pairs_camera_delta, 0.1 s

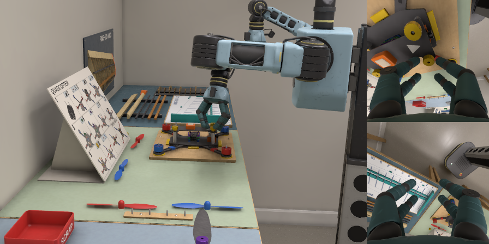R 294 -249 1962, -2 97 26, 45 24 -86, 42, tips 19 -29 131, 19 29 131, -19 29 131, -19 -29 131. L 96 12 1602, -17 98 -8, 91 12 -41, 28, tips 18 22 131, 19 -22 131, -19 -21 131, -19 21 131. Base. Camera 509, 2 -97 -26

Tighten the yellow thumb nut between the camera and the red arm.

R: position x=+0 y=+0 z=+0 rotation rx=-0.1 ry=+0.0 rz=+0.0 thumb thumb_x=+0 thumb_y=-1 thumb_z=+1 index index_x=+0 index_y=+0 index_z=+0 middle middle_x=+0 middle_y=+0 middle_z=+0 ring ring_x=+0 ring_y=+0 ring_z=+0 | L: position x=+10 y=+1 z=-1 rotation rx=+0.7 ry=-36.2 rz=-9.6 grip=+1 thumb thumb_x=+0 thumb_y=+0 thumb_z=+0 index index_x=+0 index_y=+0 index_z=+0 middle middle_x=+0 middle_y=-1 middle_z=+0 ring ring_x=+0 ring_y=+0 ring_z=+0 | base forward=+0 left=+0 turn_left=+0.0
